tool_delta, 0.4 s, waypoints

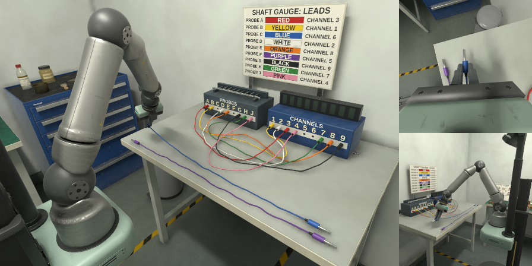R -271 484 1014, -29 87 41, 81 0 58, 12. Base. Camera 557, -4 47 88, 100 7 0

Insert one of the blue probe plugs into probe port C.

R499534474484500529488 B500500500
